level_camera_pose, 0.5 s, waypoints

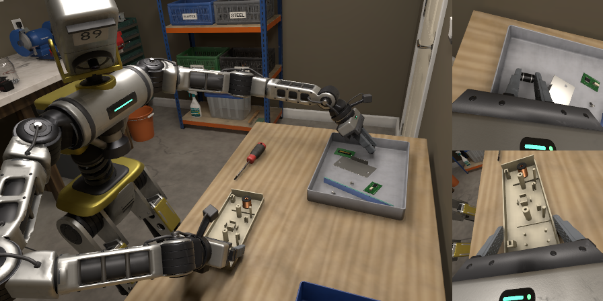R -75 603 574, 29 63 72, 92 0 -38, 99. L 404 584 923, 61 73 -31, -45 0 -90, 27. Base. Camera 622, -5 51 86, 100 10 0
R481651394529563572592500462099 L601646481561573469455500410027 B500500500

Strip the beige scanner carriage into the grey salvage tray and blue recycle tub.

R481653393529564571592500462089 L601649480561573469455500411039
